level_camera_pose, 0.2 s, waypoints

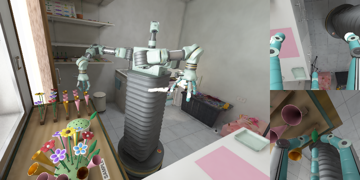R -435 439 1074, 0 100 0, 62 0 78, 33, tips 0 -25 146, 21 12 147, -21 12 147. L 323 265 699, 0 100 0, -79 0 61, 142, tips 0 82 147, 71 -41 147, -71 -41 147. Base. Camera 591, 3 36 93, 100 -8 0
R391610519500600500562500578033t500500500i500500500m500500500 L581566425500600500421500561142t500500500i500500500m500500500 B500500500

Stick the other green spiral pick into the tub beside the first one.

R392616518500600500562500578033i499500500
